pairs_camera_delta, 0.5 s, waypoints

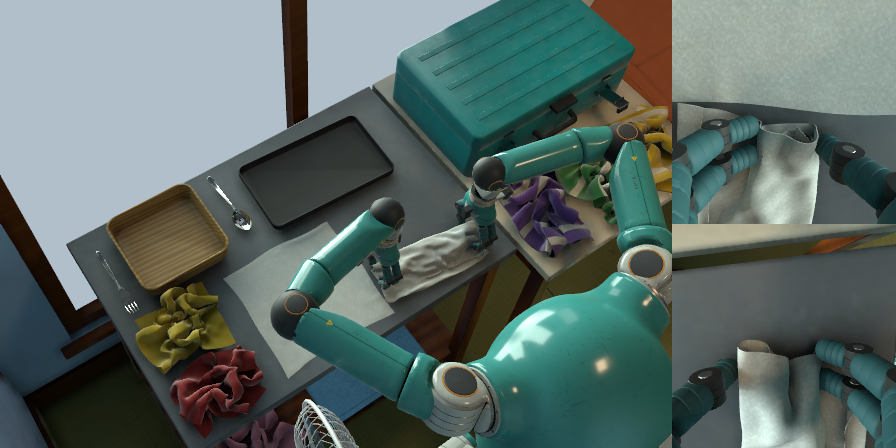R 320 21 1955, -2 54 84, 52 72 -46, 53, tips 0 -40 145, 12 30 147, -12 30 147. L 100 107 1896, -2 54 84, -51 -73 45, 39, tips 0 30 145, 12 -25 146, -12 -26 147. Base. Camera 2466, 2 -52 -85

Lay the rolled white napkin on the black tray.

R: position x=+0 y=+1 z=+2 rotation rx=-0.4 ry=+0.2 rz=-0.1 grip=-9 thumb thumb_x=+0 thumb_y=+0 thumb_z=+0 index index_x=+0 index_y=-10 index_z=+0 middle middle_x=+0 middle_y=-9 middle_z=+0 | L: position x=+0 y=+2 z=+1 rotation rx=-0.4 ry=+0.2 rz=-0.1 grip=-15 thumb thumb_x=+0 thumb_y=-8 thumb_z=+0 index index_x=+0 index_y=+7 index_z=+0 middle middle_x=+0 middle_y=+9 middle_z=+0 | base forward=+0 left=+0 turn_left=+0.0
